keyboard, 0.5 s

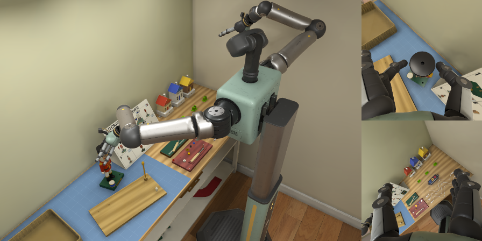R 283 736 1667, -44 77 47, 90 36 24, 126, tips 0 -75 145, 23 74 147, 0 74 147, -23 74 147. L -472 1100 1100, -70 71 -9, -11 1 99, 61, tips 0 40 145, 23 -100 131, 0 -39 146, -23 -99 132. Base. Camera 1366, -2 64 77, 100 4 0

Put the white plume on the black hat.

L> r41 x1 index 0 -1 -1 ring 0 -1 -1
